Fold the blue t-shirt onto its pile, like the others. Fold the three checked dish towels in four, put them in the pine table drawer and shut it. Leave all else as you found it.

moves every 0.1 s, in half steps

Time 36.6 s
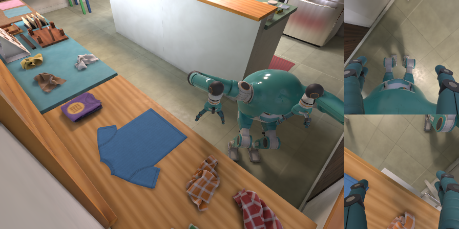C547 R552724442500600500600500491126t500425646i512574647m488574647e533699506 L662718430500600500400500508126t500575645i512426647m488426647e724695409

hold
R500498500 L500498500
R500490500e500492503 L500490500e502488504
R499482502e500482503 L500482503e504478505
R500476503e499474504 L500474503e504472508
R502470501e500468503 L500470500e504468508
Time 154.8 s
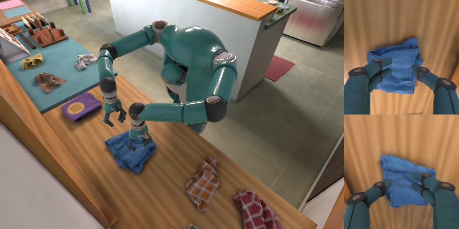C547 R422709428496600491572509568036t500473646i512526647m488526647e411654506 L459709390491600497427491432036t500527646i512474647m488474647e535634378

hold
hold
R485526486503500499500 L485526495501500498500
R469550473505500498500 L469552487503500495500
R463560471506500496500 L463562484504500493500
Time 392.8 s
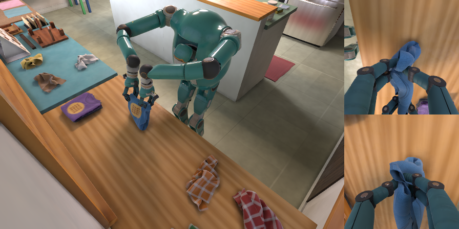C547 R434716479481595475569531566003t500489643i512508645m488510645e423655564 L464711458491600499429493430001t500508642i512489645m488490645e539636442

R526530522494500506500 L540542536
R526528522494500506500 L539540535
R525526521494500506500 L538540533501500499500
R520528519494500506500e496512510 L533538532
R519526518494500506500 L532536530
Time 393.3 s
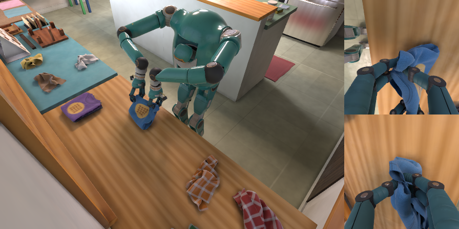C547 R441724485475592470566539564003t500489643i512508644m488510645e422659568 L474722467491600499429493430001t500508642i512489645m488490645e544641439

R522526518494502506500 L530536529
R522526518493502507500 L527534526
R522526518493500507500 L527536526
R520524517494500506500 L527534526
R519522518494500506500 L526530525
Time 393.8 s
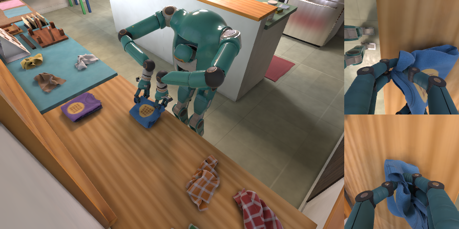C547 R447731490470589465564546561003t500489643i512508644m488510645e423665570 L481731475491600499429493430001t500508642i512489645m488490645e545646438

R517520517493500507500 L525526521
R517516517494500506500 L523522519
R516514515496502504500 L520518517e499504501
R513512515497502503500 L517516517
R513508512497500503500 L514512514
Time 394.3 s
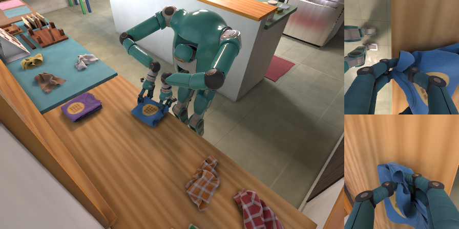C547 R451735494466585461562552559003t500489643i512508644m488510645e424670572 L487737480491600499429493430001t500508642i512489645m488490645e545648438

R509506508 L510508510
hold
hold
hold
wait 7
R497498500501500499500
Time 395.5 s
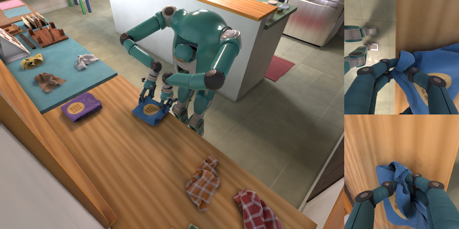C547 R452736495465585461562552559003t500489643i512508644m488510645e424671572 L488738481491600499429493430001t500508642i512489645m488491645e546649438

R497498500504500496500i500483492
R497498497506500494500t500518491i500488495m500486494
R497498497504500496500t500504499i500501500m500498500
R497496497503500494500t500495502i500508502m500506502
R496496499504500493500t500492502i500511502m500509502
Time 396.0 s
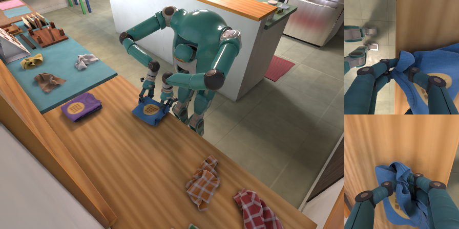C547 R452735494470588464564547561010t500486645i512512646m488514646e424669572 L488738481491600499429493430001t500508642i512489645m488490645e546649438

R496498499506500494500t500490502i500512502m500510501
R497498497506500494500t500493501i500506501
R498498496504500496500t500494500i500506500m500506500
R496498496504500496500t500497500i500503500m500503500
R497500497507500493500t500496500i500505500m500504500
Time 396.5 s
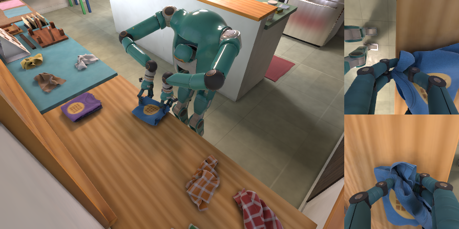C547 R451735494474591468566541563030t500476646i512523647m488523647e423667571 L488738481491600499429493430001t500508642i512489645m488490645e546649438

R496500496507500493500
R496500496507498493500t500495500i500505500m500504500e498486493
R496500496508498491500t500497500i500503500
R494500494508500491500t500495500i500505500m500505500
R496500496508500491500t500497500i500503500m500503500
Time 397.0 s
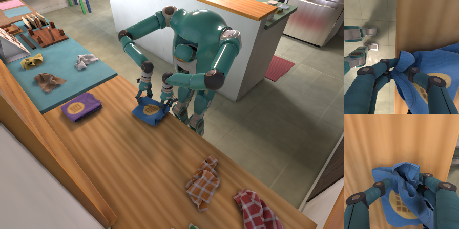C547 R450735493481595475569531566042t500470646i512529647m488529647e423665570 L488738481491600499429493430001t500508642i512489645m488490645e546649438

R496498496507500493500t500495500i500505500m500505500
R496498496507500493500t500497500i500503500m500503500
R497500497508500491500t500495500i500505500m500505500
R497500497508500491500
R500502500510498490500
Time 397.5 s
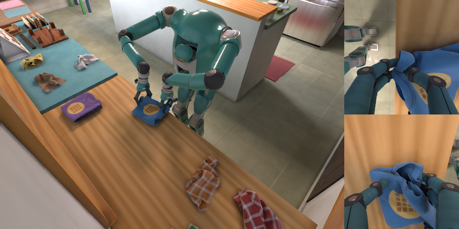C547 R449735492489598482571520568053t500464646i512534647m488535647e423664568 L488738481491600499429493430001t500508642i512489645m488490645e546649438

R503506503511498488500
R504506504512500487500
R507506504512500487500t500501500i500499500m500499500
R510504507508500491500
R512502511504500496500
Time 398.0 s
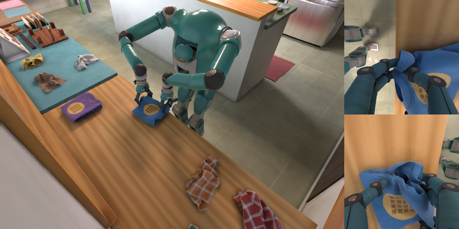C547 R451736494499600492572506569053t500464646i512534647m488535647e424665566 L488738481491600499429493430001t500508642i512489645m488490645e546649438

R512500514t500508498i500494499m500494499
R512500514501500499500t500515497i500489498m500489498
R516502515503500497500t500522494i500483496m500483496
R517502517503500497500t500515496i500487497m500487497
R517500517t500507499i500493499m500493499
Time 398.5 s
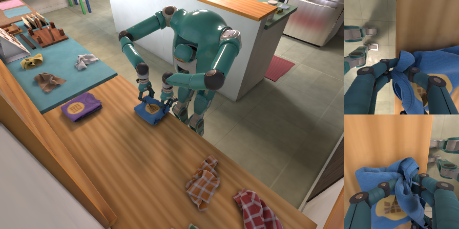C547 R455736498501600493572504570017t500485641i512518643m488519644e424665568 L488738481491600499429493430001t500508642i512489645m488490645e546649438

R517500517503500497500t500500501i500498501
R519500518t500496503i500502502m500502502
R519500518503500497500t500492503i500506502m500506502
R519500518t500488503i500509502m500509502
R519500518501500499500i500507501m500506501
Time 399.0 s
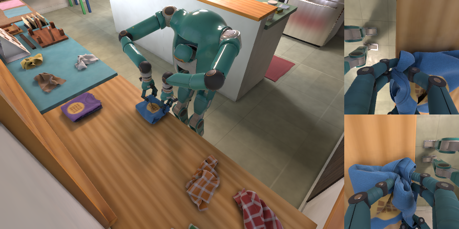C547 R460736503503600495572501570033t500475645i512524646m488525646e423666570 L488738481491600499429493430001t500508642i512489645m488490645e546649438

R519500518t500494501m500504501
R520502519501500499500t500499500m500501500
R522502521
R523500522
R523500522t500505499i500497500m500496500
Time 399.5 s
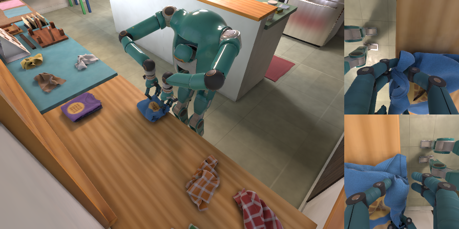C547 R466736508504600496572500570038t500472645i512527646m488526646e423667571 L488738481491600499429493430001t500508642i512489645m488490645e546649438

R523500522t500503500i500498500m500498500
R523500522t500508498i500495499m500495499
R523500522t500501500i500499500m500499500
R520500519t500504499i500497499m500496499e500498500
R517500517t500508498i500493499m500493499
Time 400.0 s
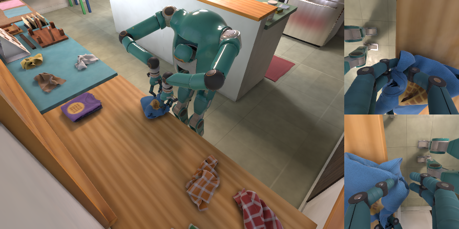C547 R472736514504600496572500570027t500478644i512522646m488521646e423668573 L488738481491600499429493430001t500508642i512489645m488490645e546649438

R513500512t500512497i500491498m500491498
R510500510t500509498
R504494510t500492503i500505502m500506502
R500484511t500489503m500508502
R496478510
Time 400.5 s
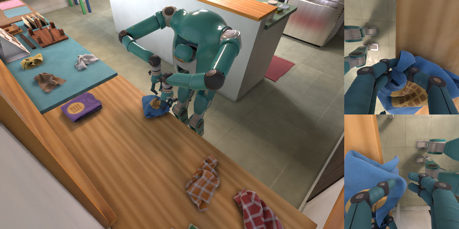C547 R474734517504600496572500570026t500478645i512521647m488521646e422667574 L488738481491600499429493430001t500508642i512489645m488490645e546649438

hold
Ri500501500
hold
R500500500
hold
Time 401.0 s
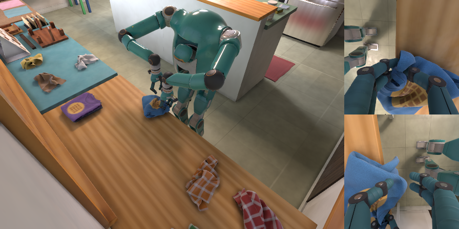C547 R473733517504600496572500570030t500476645i512523647m488523646e422666575 L488738481491600499429493430001t500508642i512489645m488490645e546649438

hold
hold
hold
hold
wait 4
L501500501t500481490i500516493m500516493
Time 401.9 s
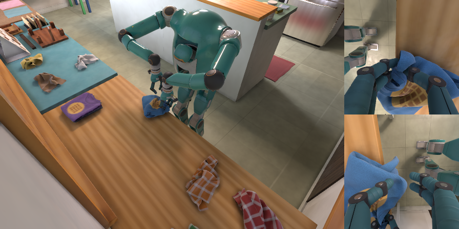C547 R473733517504600496572500570030t500476645i512523647m488523646e422666575 L488738481491600499429493430001t500508642i512489645m488490645e546649438

Lt500492497i500508498m500507498
L503500503t500506502i500497501m500496501
L503500503t500507503i500497502m500496502
L504498504t500514502i500490501m500489501
L504498504t500510502i500494501m500494501
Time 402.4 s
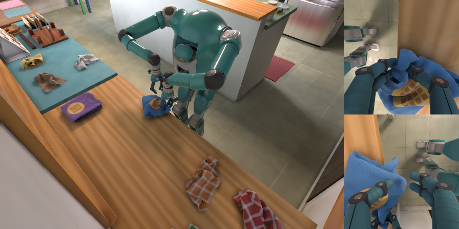C547 R473733517504600496572500570030t500476645i512523647m488523646e422666575 L489738482491600499429493430018t500518645i512483647m488483647e546649438

L504500504t500511501i500491500m500492500
L504500504t500502500i500499500m500499500
L506500506t500504500i500494500m500494500
L506498506i500496500m500495500
L507498504
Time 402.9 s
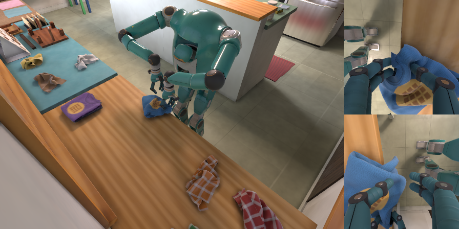C547 R473733517504600496572500570030t500476645i512523647m488523646e422666575 L490737483491600499429493430033t500526646i512476647m488476647e546649438

L509498505501500499500
L510500510504500496500
L513498512504500496500
L516498512503500497500
L516498512503500497500
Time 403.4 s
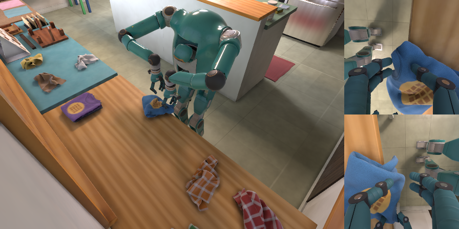C547 R473733517504600496572500570030t500476645i512523647m488523646e422666575 L494737486494600502429497430034t500526646i512475647m488475647e547649438

L516496512504500496500
L516496510
L516492510503500497500t500501500i500499500m500499500
L517486508t500500499i500500499m500500499
L517476505t500502500i500498500m500498500
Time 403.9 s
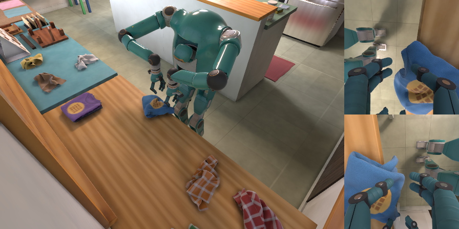C547 R473733517504600496572500570030t500476645i512523647m488523646e422666575 L498735488496600504429500430035t500527646i512474647m488474647e549648437

L518466504t500501500i500499500m500499500
L518458501t500502500i500498500m500498500
L520454500e517462494
L516464498
Lm500499500
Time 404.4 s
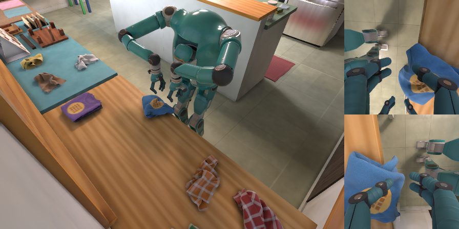C547 R473733517504600496572500570030t500476645i512523647m488523646e422666575 L503724489496600504429500430039t500529646i512472646m488473646e553641435

hold
L500500500
hold
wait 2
R499498499500502500500t500499500i500501500m500501500 L497500497500502500500t500499500m500501500
R491488497500508500500 L481500485500506503500t500497500i500502500m500502500
